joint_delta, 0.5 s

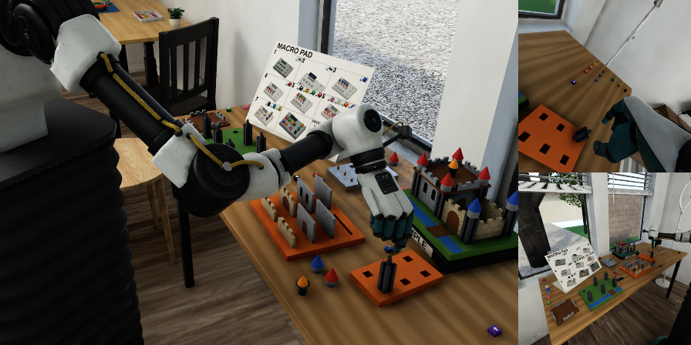R joints 7 49 81 12 -102 106, 335 -663 149, 0 0 -100, -45 -89 0, 21, tips 15 22 124, 15 72 126, 6 44 74, -10 40 66, -22 39 59. Torso joints 436. Base. Camera -420 -901 728, 70 50 -50, 58 -81 0

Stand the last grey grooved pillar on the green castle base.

R510489454488523501499t500500500i500500500m500500500r500500500l500500500 B500500500
